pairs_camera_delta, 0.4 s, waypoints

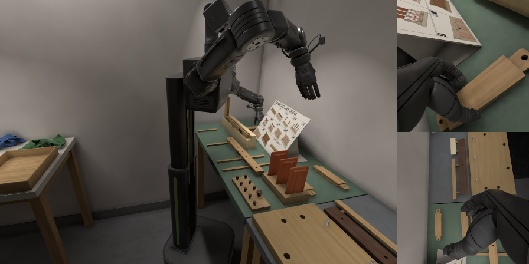R 448 -170 795, 63 39 67, -9 89 -44, 63, tips 13 1 104, 18 77 106, 3 77 106, -10 77 102, -23 78 90. L 466 -49 1646, -5 81 58, -22 -58 79, 53, tips 13 -7 105, 18 -72 105, 3 -73 105, -11 -72 102, -23 -75 92. Base. Camera 640, 0 -92 -39

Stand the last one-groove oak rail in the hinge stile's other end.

R: position x=+0 y=+0 z=+0 thumb thumb_x=+0 thumb_y=-1 thumb_z=+0 index index_x=+0 index_y=+0 index_z=+0 middle middle_x=+0 middle_y=+1 middle_z=+0 ring ring_x=+0 ring_y=+1 ring_z=+0 little little_x=+0 little_y=-1 little_z=+1 | L: position x=+0 y=+15 z=+11 rotation rx=+0.4 ry=-0.2 rz=+0.3 grip=-1 thumb thumb_x=+0 thumb_y=+0 thumb_z=+0 index index_x=+0 index_y=-1 index_z=+0 middle middle_x=+1 middle_y=+0 middle_z=+0 ring ring_x=+0 ring_y=+0 ring_z=+0 little little_x=+0 little_y=+0 little_z=+0 | base forward=+0 left=+0 turn_left=+0.0
